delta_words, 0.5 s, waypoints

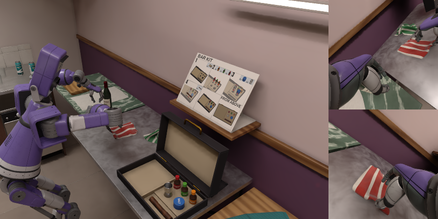R -338 1016 1595, 19 97 12, 83 -22 52, 54, tips 15 12 124, 21 82 125, 4 81 125, -13 81 121. L -494 927 1818, 0 100 0, -98 0 -20, 25, tips 15 -27 124, 21 -66 125, 4 -67 125, -12 -67 122. Base. Camera 1077, 0 48 88, 100 0 0

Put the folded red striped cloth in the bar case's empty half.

R right 11 up 1 away 6 tipnear 5 cw 1 tipleft 9 open 1t500500500 L right 0 close 1t500500500i500500500m500500500r500500500 B500500500
